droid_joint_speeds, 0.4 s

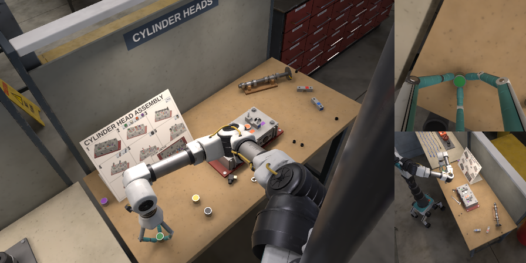R joints 48 45 -59 105 -119 95 -10, 444 -155 867, 0 0 -100, -48 -87 0, 27, tips 0 -22 199, 16 9 199, -17 9 199. Torso joints 439. Base. Camera 40 179 1952, 32 -58 -75, -92 -37 -10

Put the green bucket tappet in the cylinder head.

[0.02, 0.00, 0.01, 0.01, 0.02, 0.03, 0.01, 0.94, 0.000, 0.018, -0.006, -0.020, -0.011, -0.008, 0.019, -0.011, -0.007, 0.000, 0.000, 0.000, 0.000]
